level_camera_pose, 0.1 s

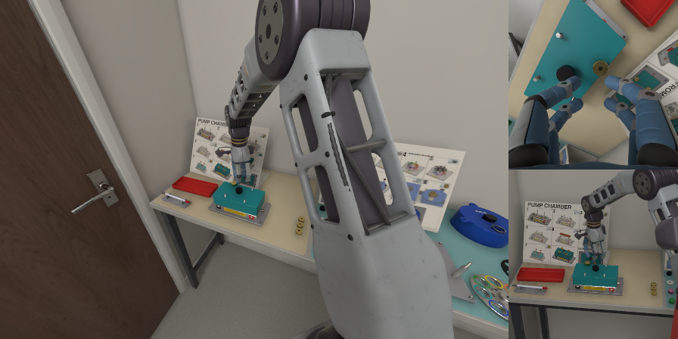R -53 413 582, 1 100 0, -29 0 96, 32, tips 19 -24 147, 18 24 147, -18 24 146, -18 -24 146. Base. Head -18 33. Camera 541, 0 54 84, 100 0 0
R487603395501600500471500596032t500500500i500500500m500500500r500500500 B500500500 E500500

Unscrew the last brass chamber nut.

R483606397500600501476499597031 E501500
